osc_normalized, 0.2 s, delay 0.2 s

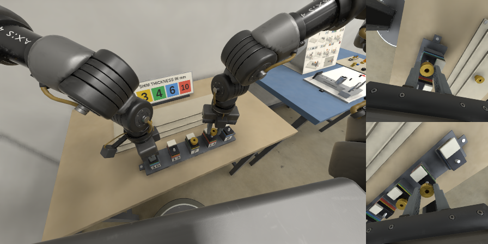R 382 -182 966, 0 0 -100, -24 -97 0, 29. L 328 66 967, 0 0 -100, 94 33 0, 29. Base. Head -10 50. Camera 126 -13 1363, 63 -11 -77, -17 -99 0

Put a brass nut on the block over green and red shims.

[0.004, -0.008, -0.020, 0.000, 0.000, 0.000, 1.00, -0.004, 0.006, -0.021, 0.000, 0.000, 0.000, 1.00, 0.000, 0.000, 0.000, 0.000, 0.000]
